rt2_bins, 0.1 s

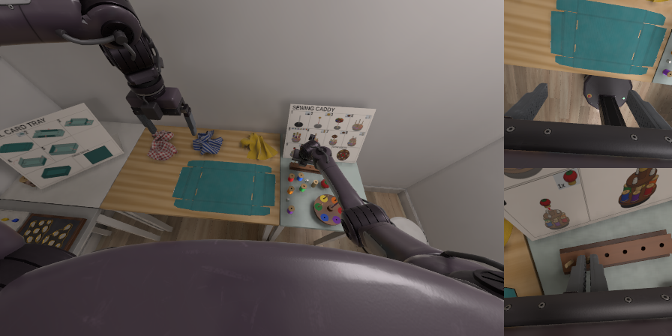R 639 -236 62, 33 -8 -94, -24 -97 0, 5. L 462 250 463, 0 0 -100, 0 -100 0, 110. Base. Camera 124 4 821, 52 2 -85, 5 -100 0

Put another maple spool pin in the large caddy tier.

0 128 127 131 128 128 128 255 128 128 128 128 128 128 0 128 128 128
